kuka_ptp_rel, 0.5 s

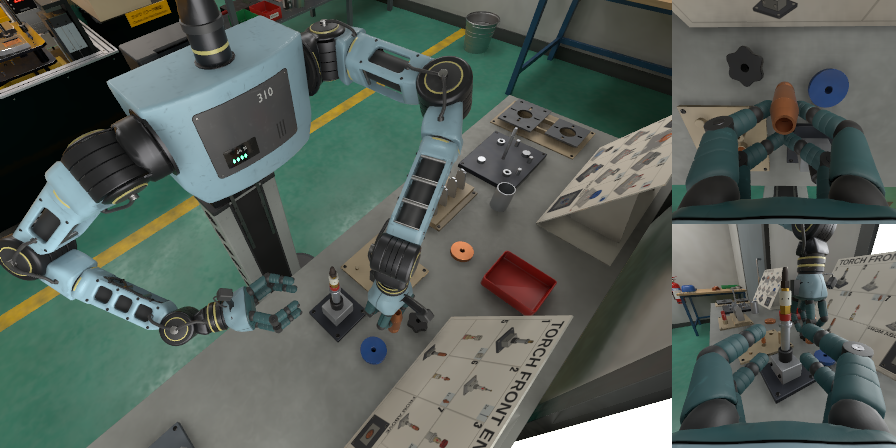R joints -46 43 -4 123 -35 39 146, 311 -123 139, 50 87 0, 87 -50 0, 37, tips 19 -26 131, 19 26 131, -19 26 131, -19 -26 131. L joints 93 11 -117 85 -85 64 -18, 458 12 79, 0 0 -100, 0 -100 0, 17, tips 18 17 130, 19 -16 130, -19 -5 126, -19 5 126. Torso joints 761. Base. Camera 621 -243 782, -47 39 -79, 70 72 -6

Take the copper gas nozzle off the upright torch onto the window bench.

R: GRIP(36.7)
L: PTP_REL {A1 -2.03, A2 -1.10, A3 -1.46, A4 -1.05, A5 -2.29, A6 -1.93, A7 1.22}
L: GRIP(2.1)
